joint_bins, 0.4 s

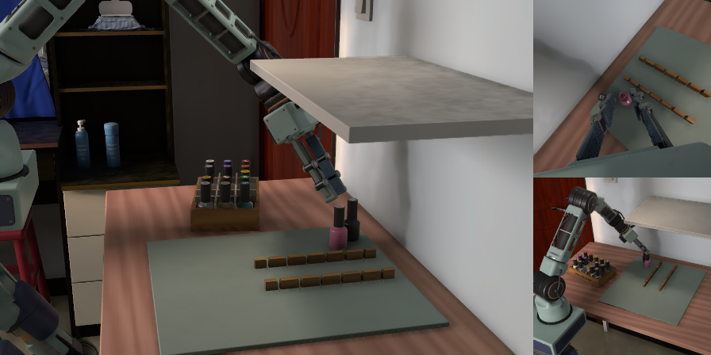R joints 14 39 18 97 -67 35 91, 673 -101 130, 44 -36 -82, -63 -77 0, 35. Torso joints 319. Base. Camera 290 -1277 536, 20 93 -30, 98 -21 0

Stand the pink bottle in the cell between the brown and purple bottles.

126 133 125 126 124 126 132 65 128 128 128 128
